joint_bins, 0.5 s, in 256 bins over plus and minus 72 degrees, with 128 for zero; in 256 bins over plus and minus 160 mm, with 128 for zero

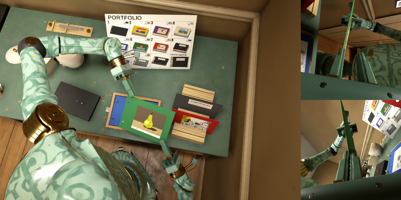R joints 22 30 -67 86 -20 54 86, 331 29 959, 13 95 29, 45 20 -87, 1. L joints 39 76 -61 101 -53 80 -65, 340 257 1039, -13 -93 -34, -49 -24 84, 24. Torso joints 414. Base. Camera 212 -58 2019, 17 24 -96, 82 -58 0

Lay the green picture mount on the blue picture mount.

148 122 107 127 131 95 166 0 132 130 125 131 105 132 120 56 128 128 128 128
